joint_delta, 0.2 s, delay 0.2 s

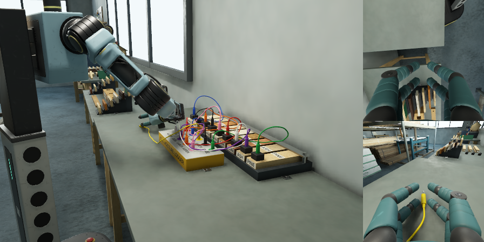R joints 32 35 -63 78 128 -55 -11, 411 -1 41, -13 94 -32, 99 13 0, 15, tips 19 -16 131, 19 16 131, -19 16 131, -19 -16 131. L joints 90 76 -86 103 96 -94 2, 443 366 227, -4 -8 -100, -91 42 0, 14, tips 19 15 131, 19 -15 131, -19 -15 131, -19 15 131. Torso joints 737. Base. Camera -336 -1176 419, 61 74 -27, 77 -64 -2

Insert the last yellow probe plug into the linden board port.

R500477498456497483478500t500500500i500500500m500500500r500500500 L500500500500500500500499t500500500i500500500m500500500r500500500 B500500500
